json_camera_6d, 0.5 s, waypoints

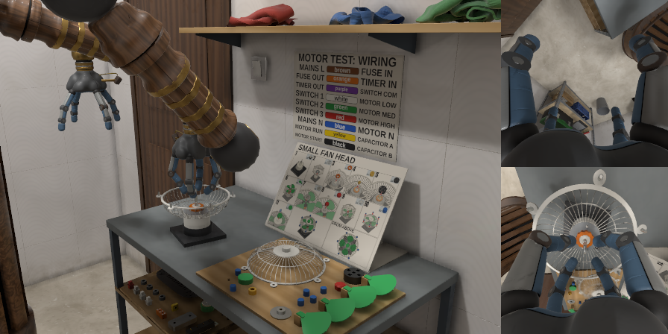R -170 68 1450, 1 96 29, 99 3 -11, 50, tips 0 -35 179, 35 0 179, 0 34 178, -35 0 179. L -570 -162 1663, 1 96 28, 77 17 -62, 195, tips 0 110 179, 110 0 179, 0 -110 179, -110 0 179. Base. Camera 634, -1 -96 -28
{"right": {"position": [-0.170, 0.068, 1.450], "rotation": [0.115, -0.291, 0.950, 0.993, 0.025, -0.113], "gripper": 0.050, "thumb": [0.000, -0.035, 0.179], "index": [0.035, 0.000, 0.179], "middle": [0.000, 0.034, 0.178], "ring": [-0.035, 0.000, 0.179]}, "left": {"position": [-0.570, -0.162, 1.663], "rotation": [0.641, -0.223, 0.735, 0.768, 0.172, -0.617], "gripper": 0.195, "thumb": [0.000, 0.110, 0.179], "index": [0.110, 0.000, 0.179], "middle": [0.000, -0.110, 0.179], "ring": [-0.110, 0.000, 0.179]}, "base": [0.000, 0.000, 0.000]}

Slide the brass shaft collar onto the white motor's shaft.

{"right": {"position": [-0.137, 0.062, 1.374], "rotation": [0.300, -0.276, 0.913, 0.954, 0.076, -0.291], "gripper": 0.053, "thumb": [0.000, -0.036, 0.179], "index": [0.036, 0.000, 0.179], "middle": [0.000, 0.035, 0.179], "ring": [-0.036, 0.000, 0.179]}, "left": {"position": [-0.570, -0.163, 1.663], "rotation": [0.640, -0.225, 0.734, 0.768, 0.173, -0.617], "gripper": 0.195, "thumb": [0.000, 0.110, 0.179], "index": [0.110, 0.000, 0.179], "middle": [0.000, -0.110, 0.179], "ring": [-0.110, 0.000, 0.179]}, "base": [0.000, 0.000, 0.000]}
